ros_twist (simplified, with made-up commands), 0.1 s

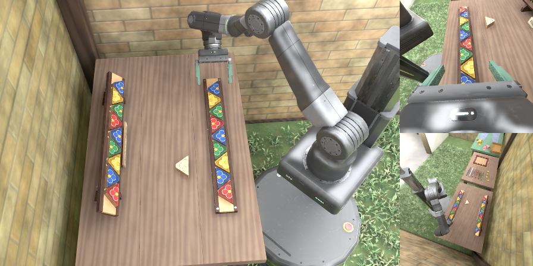R 89 -504 101, 56 59 -58, 73 -68 1, 108. Base. Camera 845 130 1264, -39 -37 -84, -68 73 0

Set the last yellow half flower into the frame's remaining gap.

twist: {linear: {x: -0.013, y: -0.010, z: 0.014}, angular: {x: 0.00, y: 0.00, z: 0.00}}
gripper: {position: 0.110}
cmd_vel: {linear: {x: 0.000, y: 0.000}, angular: {z: 0.00}}
